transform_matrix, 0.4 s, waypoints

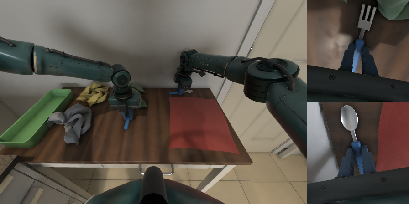R 665 -149 866, 16 2 -99, -97 -16 -16, 16. L 473 113 866, 1 0 -100, -4 -100 0, 16. Base. Head 0 42. Camera 113 0 1278, 74 0 -67, 0 -100 0
right matrix: 0.158 -0.974 0.161 0.665 -0.987 -0.156 0.024 -0.149 0.002 -0.162 -0.987 0.866; gripper: 0.016
left matrix: 0.999 -0.041 0.009 0.473 -0.041 -0.999 0.002 0.113 0.009 -0.002 -1.000 0.866; gripper: 0.016
base: 0.000 0.000 0.000
head: 0.000 0.732

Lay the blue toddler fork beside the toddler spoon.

right matrix: 0.158 -0.974 0.161 0.662 -0.988 -0.156 0.024 -0.149 0.002 -0.163 -0.987 0.873; gripper: 0.012
left matrix: 0.999 -0.041 0.009 0.472 -0.041 -0.999 0.001 0.113 0.008 -0.001 -1.000 0.875; gripper: 0.012
